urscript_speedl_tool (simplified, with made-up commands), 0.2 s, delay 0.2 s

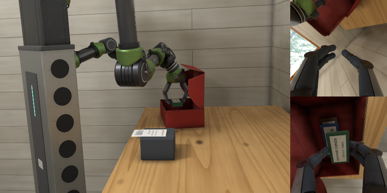R 131 311 1443, -1 100 0, -100 -1 -3, 44, tips 0 -30 145, 12 31 146, -12 31 146. L 18 153 1620, 96 27 -4, -13 61 78, 14, tips 0 16 146, 12 -15 147, -12 -15 146. Base. Camera 1187, -1 19 98, 100 4 0

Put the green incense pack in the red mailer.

right: speedl(in_tool([0.000, -0.012, 0.046, 0.00, 0.00, 0.00]), a=5)
right: rq_move(196)
right: set_thumb([0.000, -0.015, 0.004])
right: set_index([0.000, 0.017, 0.004])
right: set_middle([0.000, 0.017, 0.004])
left: speedl(in_tool([0.000, 0.000, 0.000, 0.00, 0.00, 0.00]), a=5)
left: rq_move(227)
left: set_thumb([0.000, 0.000, 0.000])
left: set_index([0.000, 0.000, 0.000])
left: set_middle([0.000, 0.000, 0.000])
set_base([0.000, 0.000, 0.00])
